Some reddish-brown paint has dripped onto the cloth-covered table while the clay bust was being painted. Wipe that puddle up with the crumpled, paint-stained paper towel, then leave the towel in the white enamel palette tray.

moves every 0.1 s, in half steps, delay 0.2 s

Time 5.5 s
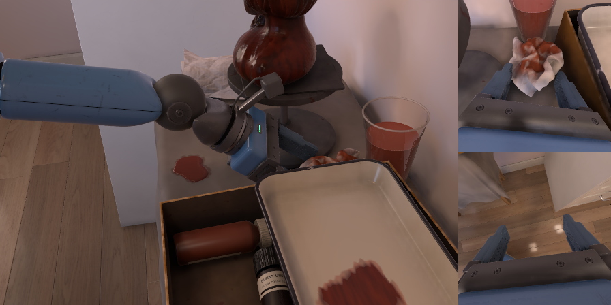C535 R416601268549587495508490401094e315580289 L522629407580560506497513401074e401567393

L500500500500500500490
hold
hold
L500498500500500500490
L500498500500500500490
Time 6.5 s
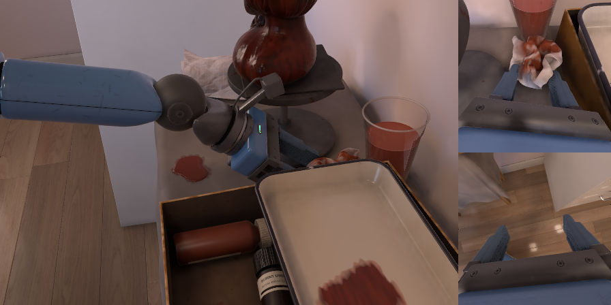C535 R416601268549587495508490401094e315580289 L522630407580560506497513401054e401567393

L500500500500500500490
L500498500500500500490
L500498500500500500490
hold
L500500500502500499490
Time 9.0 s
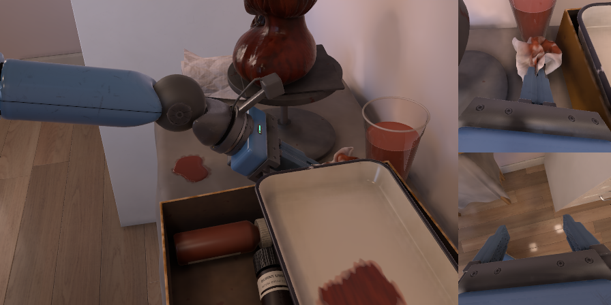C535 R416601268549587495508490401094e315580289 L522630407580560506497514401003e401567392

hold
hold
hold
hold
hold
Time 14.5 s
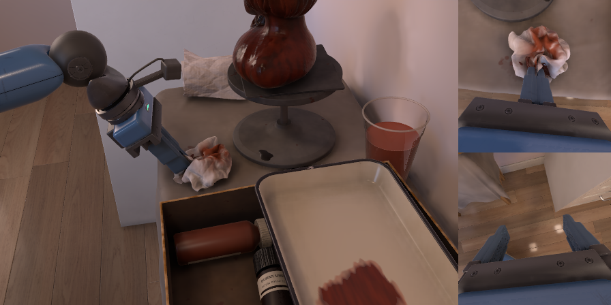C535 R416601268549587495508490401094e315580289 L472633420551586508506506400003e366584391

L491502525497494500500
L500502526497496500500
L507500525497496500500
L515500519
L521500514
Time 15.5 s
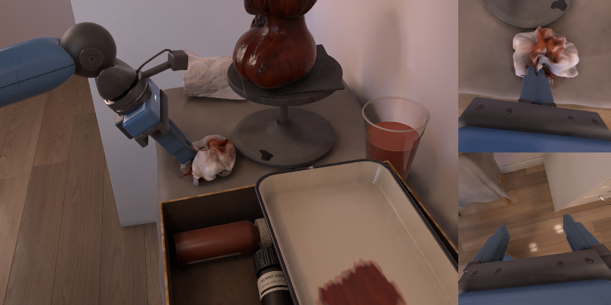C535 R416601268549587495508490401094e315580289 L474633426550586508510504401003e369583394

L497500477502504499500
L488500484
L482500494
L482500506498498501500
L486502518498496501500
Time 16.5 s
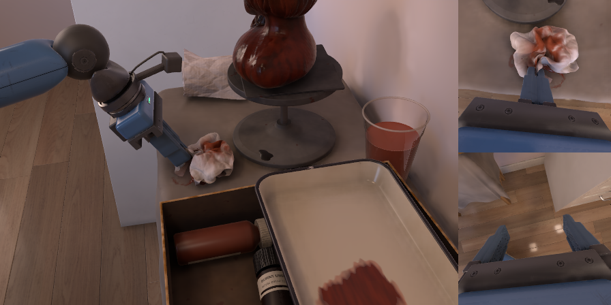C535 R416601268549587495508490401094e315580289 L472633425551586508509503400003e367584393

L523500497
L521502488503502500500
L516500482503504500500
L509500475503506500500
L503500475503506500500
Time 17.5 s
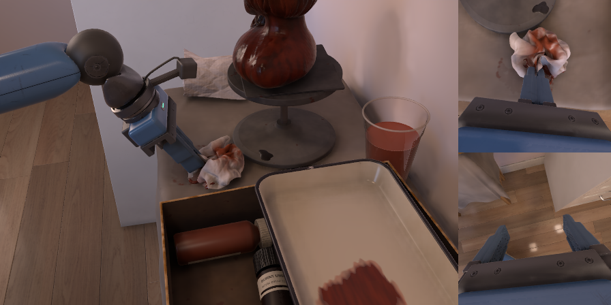C535 R416601268549587495508490401094e315580289 L477633420551586508506505400003e371583393

L500500500
hold
L495500504
L489500511500498500500
L488500517
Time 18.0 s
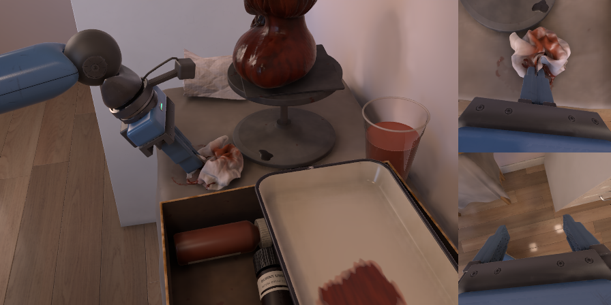C535 R416601268549587495508490401094e315580289 L477633420551586507506505400003e371583392

L493502523497496500500
L500502526497496500500
L508500524497496500500
L518500519
L523502510
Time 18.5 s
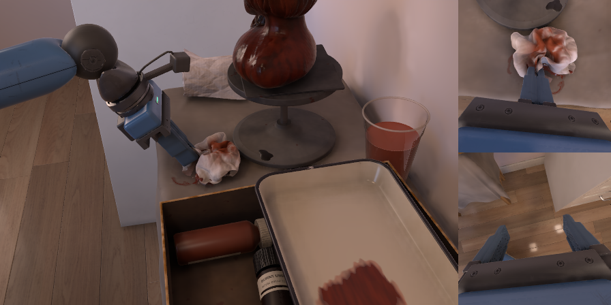C535 R416601268549587495508490401094e315580289 L475633425551586508508504400003e370583394

L523500500
L521500488503502500500
L518502481503504500500
L510500477503506500500
L503500475
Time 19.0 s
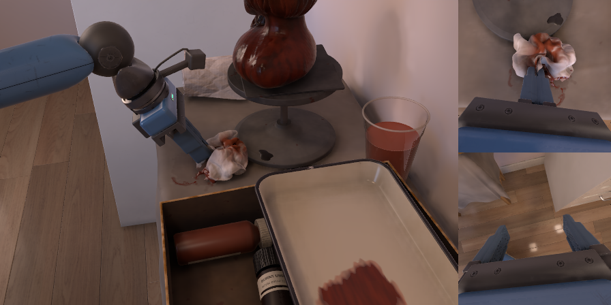C535 R416601268549587495508490401094e315580289 L481633426551586508508504400003e375581395

L494500476503504500500
L487500487
L483500498500500500500
L482502509497498500500
L488502520497496500500
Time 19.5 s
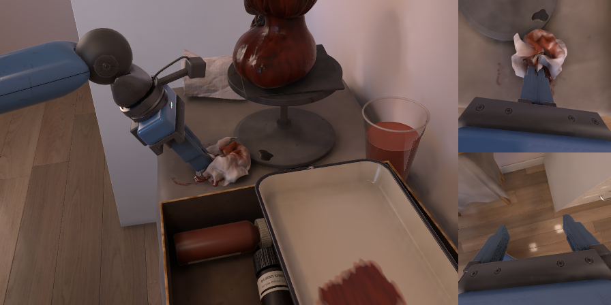C535 R416601268549587495508490401094e315580289 L481633421551586508505506400003e374582393

L495500526497494500500
L504500528
L512502521498498501500
L519502515498498501500
L522500506
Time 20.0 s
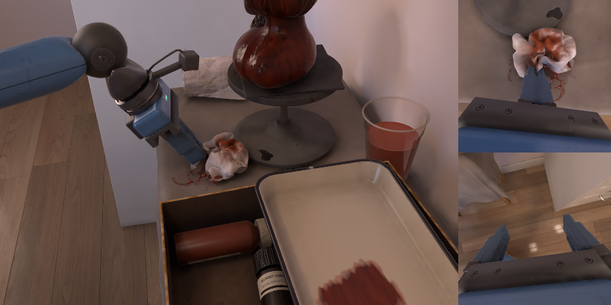C535 R416601268549587495508490401094e315580289 L479633426551586508508504400003e373582395

L525500496502502499500
L522502486
L515500481503504500500
L510500474503506500500
L506502472503506500500
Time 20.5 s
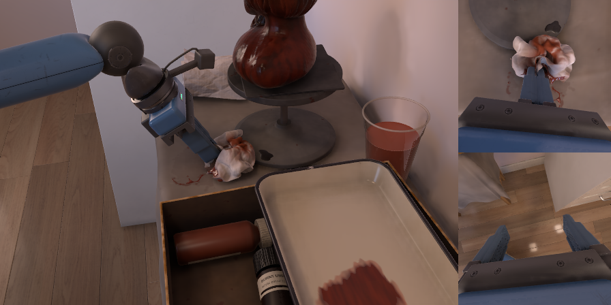C535 R416601268549587495508490401094e315580289 L484633426551586508508504400003e378580396

L502500473503504500500
L499500473503504500500
L496498475503504500500
L493494478
L492482483502502499500
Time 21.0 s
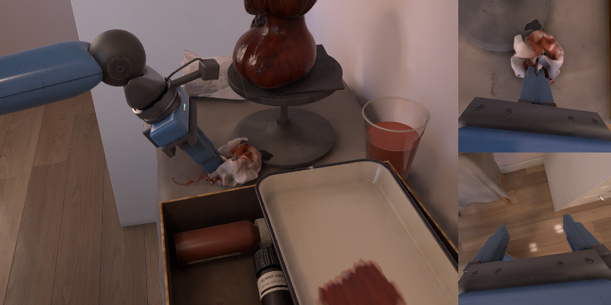C535 R416601268549587495508490401094e315580289 L485633418551586508503508400003e378580394

L493464491500502497500
L485448497500500490500
L473436501503500478500
L466440501503500475500
L470452501503498478500
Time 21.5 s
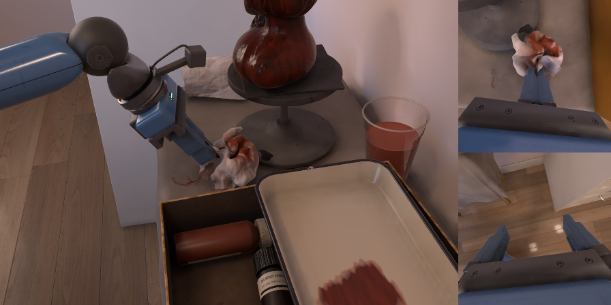C535 R416602268549587495508490401094e315580289 L483626415554584508502508400003e374582392

L482468499502498483500
hold
hold
hold
hold
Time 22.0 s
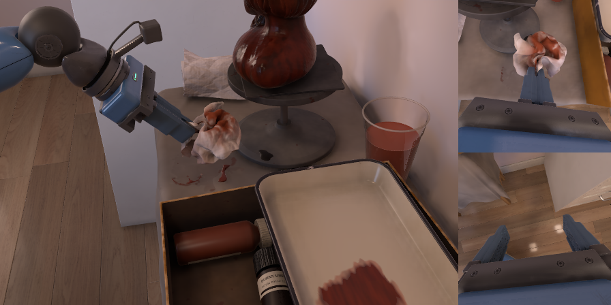C535 R416601268549587495508490401094e315580289 L477615415567573511505510401003e361586389

hold
hold
hold
hold
hold
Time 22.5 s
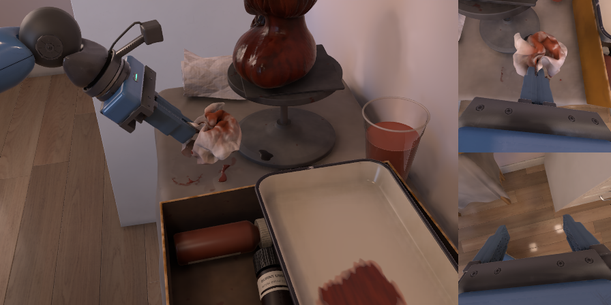C535 R416601268549587495508490401094e315580289 L477615415567573511505510401003e361586389

hold
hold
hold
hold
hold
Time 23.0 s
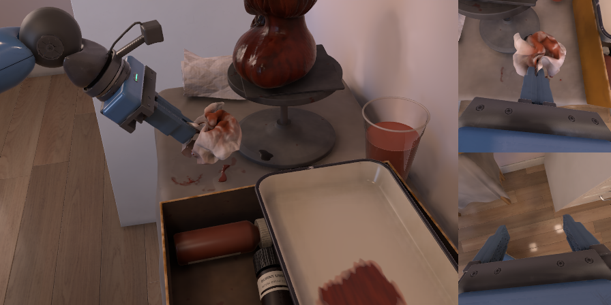C535 R416601268549587495508490401094e315580289 L477615415567573511505510401003e361586389

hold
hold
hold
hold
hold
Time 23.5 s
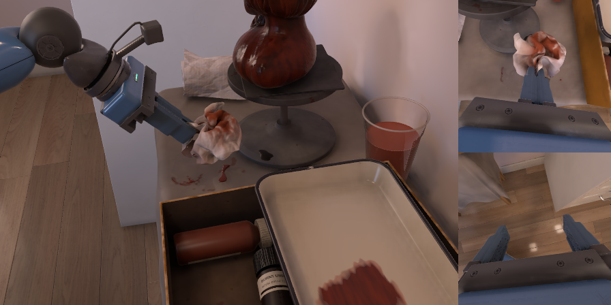C535 R416601268549587495508490401094e315580289 L477615415567573511505510401003e361586389

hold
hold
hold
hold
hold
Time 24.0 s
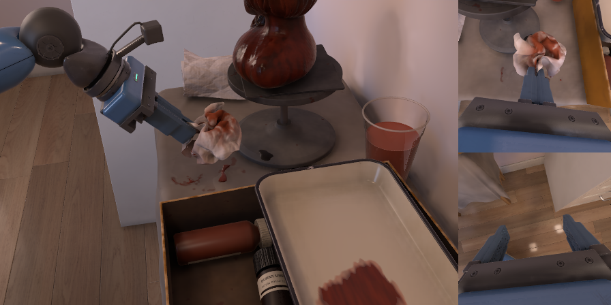C535 R416601268549587495508490401094e315580289 L477615415567573511505510401003e361586389

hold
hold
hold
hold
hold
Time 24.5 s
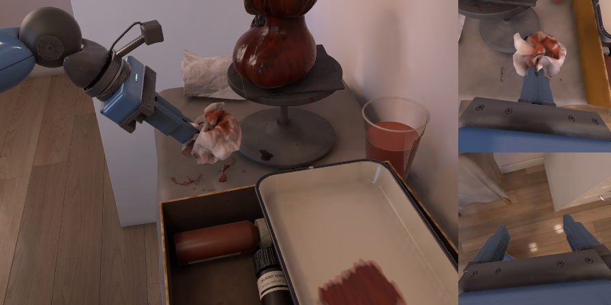C535 R416601268549587495508490401094e315580289 L477615415567573511505510401003e361586389

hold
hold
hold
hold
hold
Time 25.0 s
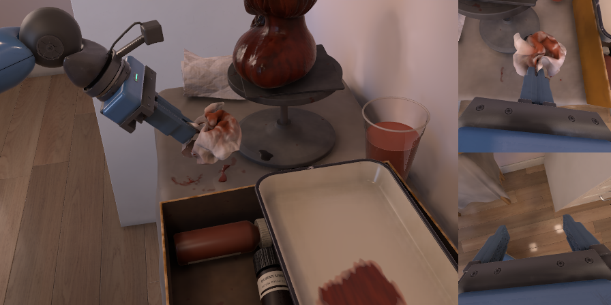C535 R416601268549587495508490401094e315580289 L477615415567573511505510401003e361586389

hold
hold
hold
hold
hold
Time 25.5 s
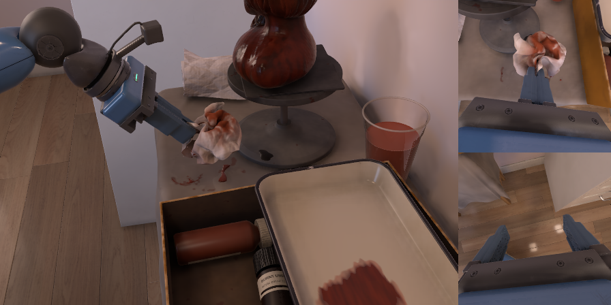C535 R416601268549587495508490401094e315580289 L477615415567573511505510401003e361586389

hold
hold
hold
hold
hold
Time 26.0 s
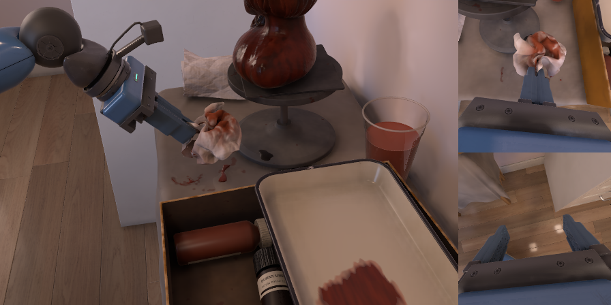C535 R416601268549587495508490401094e315580289 L477615415567573511505510401003e361586389

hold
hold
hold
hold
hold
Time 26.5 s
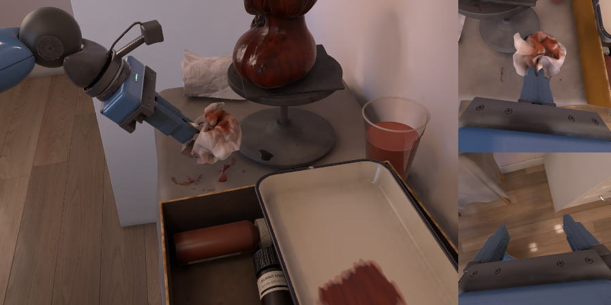C535 R416601268549587495508490401094e315580289 L477615415567573511505510401003e361586389

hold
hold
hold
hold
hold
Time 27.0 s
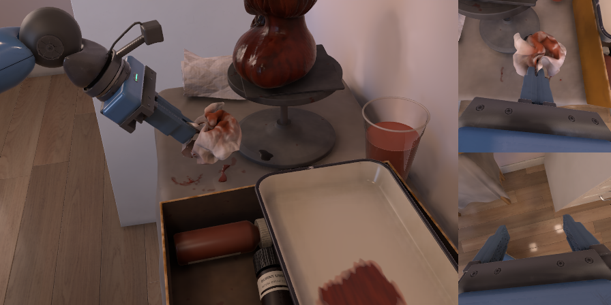C535 R416601268549587495508490401094e315580289 L477615415567573511505510401003e361586389

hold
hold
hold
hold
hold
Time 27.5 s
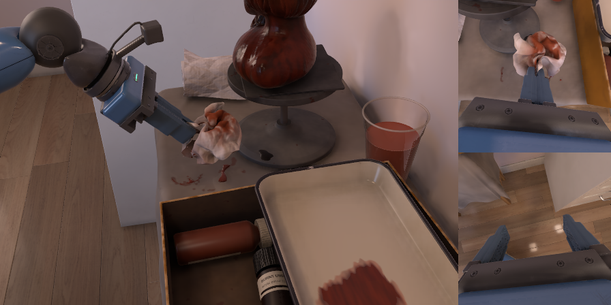C535 R416601268549587495508490401094e315580289 L477615415567573511505510401003e361586389

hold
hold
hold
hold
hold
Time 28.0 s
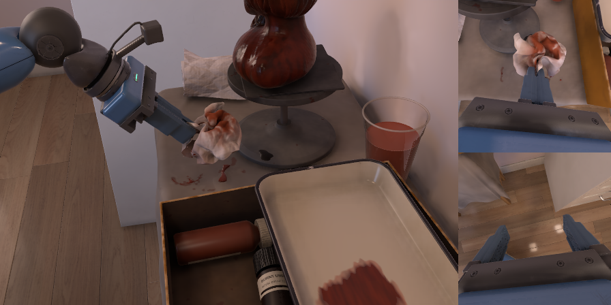C535 R416601268549587495508490401094e315580289 L477615415567573511505510401003e361586389

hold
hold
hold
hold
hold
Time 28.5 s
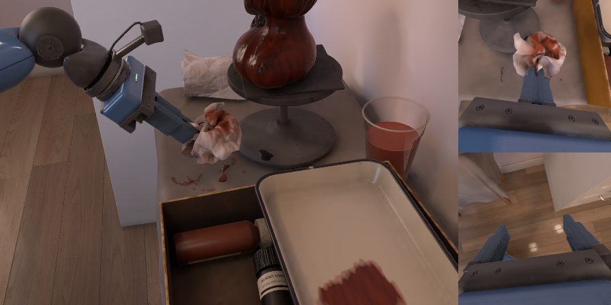C535 R416601268549587495508490401094e315580289 L477615415567573511505510401003e361586389

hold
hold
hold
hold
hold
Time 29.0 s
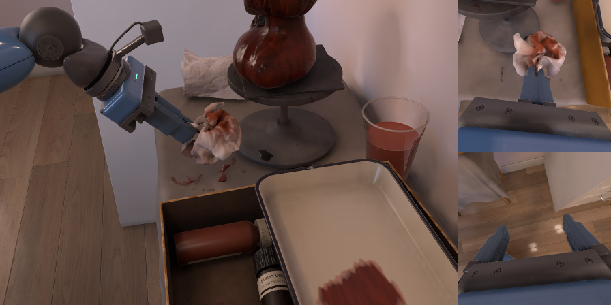C535 R416601268549587495508490401094e315580289 L477615415567573511505510401003e361586389

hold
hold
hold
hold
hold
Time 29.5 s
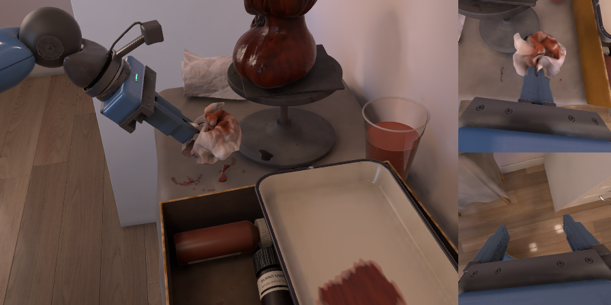C535 R416601268549587495508490401094e315580289 L477615415567573511505510401003e361586389

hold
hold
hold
L504504495494502502500
L507512487488504507500
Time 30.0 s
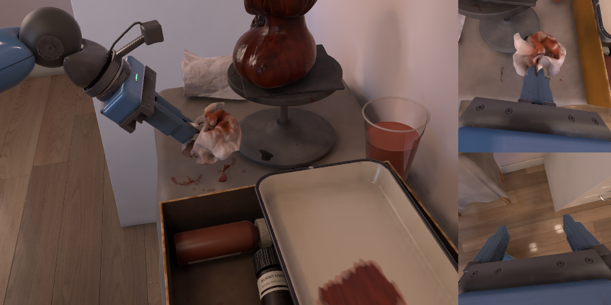C535 R416601268549587495508490401094e315580289 L477615415567573511505510401003e361586389

L513522477480506510500
L519528470474508512500
L520530467470510513500
L519528465470510513500
L517528467470510513500
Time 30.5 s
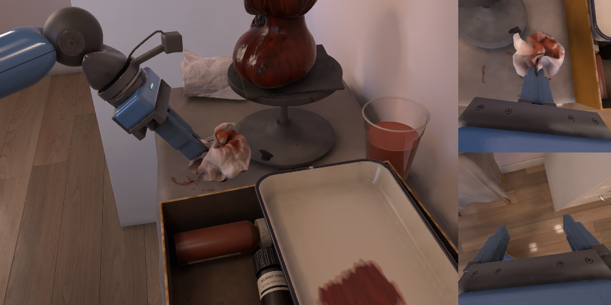C535 R416601268549587495508490401094e315580289 L480620410562578497500496400003e367584391

L515528471471508512500
L511530481479506509500
L508530491486504505500
L503524500491502505500
L499516506492502503500
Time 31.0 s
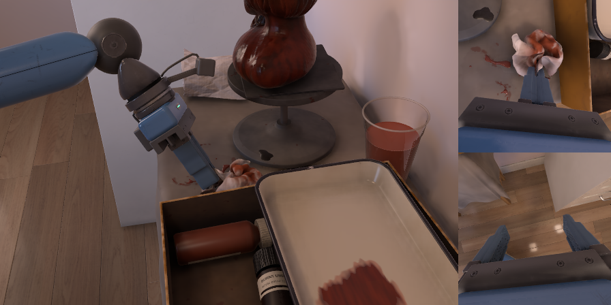C535 R416601268549587495508490401094e315580289 L484629402551580470494469405003e378580395

L497510510492500503500
L497502512494498502500
L497500515496498501500
L497500515496498501500
L495498514495498504500
